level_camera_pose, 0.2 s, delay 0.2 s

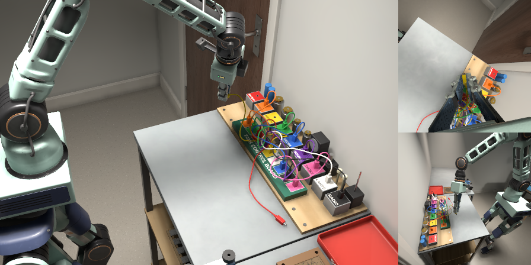R 71 828 1085, -1 93 38, 35 -35 87, 11. Base. Camera 1009, 0 67 74, 100 0 0
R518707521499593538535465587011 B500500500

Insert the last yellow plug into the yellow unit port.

R529708517515595529512469594000
